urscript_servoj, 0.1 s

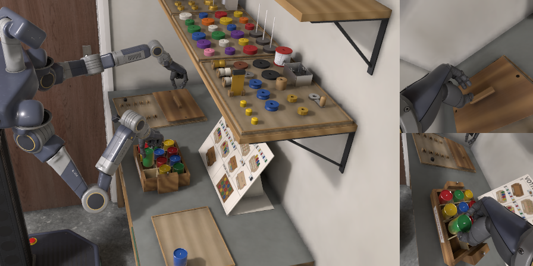R joints 27 45 -41 106 48 -99 -8, 479 -94 949, -1 0 -100, 68 73 0, 26, tips 15 18 124, 15 72 126, 7 45 63, -10 43 55, -22 42 51. L joints 39 81 -61 38 61 -62 -1, 710 421 949, 0 0 -100, -100 -9 0, 16, tips 15 -32 124, 23 -63 125, 6 -62 125, -10 -40 66, -21 -39 60. Torso joints 535. Base. Camera 269 -1533 2026, 23 80 -56, 97 -24 5
servoj([0.4797, 0.7903, -0.7088, 1.8445, 0.8400, -1.7235, -0.1409]) # right
rq_move(187) # right
set_thumb([0.015, 0.018, 0.124]) # right
set_index([0.015, 0.072, 0.126]) # right
set_middle([0.007, 0.045, 0.063]) # right
set_ring([-0.010, 0.043, 0.055]) # right
set_little([-0.022, 0.042, 0.051]) # right
servoj([0.6861, 1.4066, -1.0597, 0.6672, 1.0682, -1.0884, -0.0161]) # left
rq_move(213) # left
set_thumb([0.015, -0.032, 0.124]) # left
set_index([0.023, -0.063, 0.125]) # left
set_middle([0.006, -0.062, 0.125]) # left
set_ring([-0.010, -0.040, 0.066]) # left
set_little([-0.021, -0.039, 0.060]) # left
set_torso([0.535])
set_base([0.000, 0.000, 0.0000])

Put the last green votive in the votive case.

servoj([0.4976, 0.7306, -0.7343, 1.8404, 0.8021, -1.6819, -0.1797]) # right
rq_move(227) # right
set_thumb([0.016, 0.036, 0.121]) # right
set_index([0.017, 0.055, 0.122]) # right
set_middle([0.007, 0.044, 0.063]) # right
set_ring([-0.010, 0.043, 0.056]) # right
set_index([0.023, -0.063, 0.126]) # left
set_base([0.000, 0.000, 0.0002])
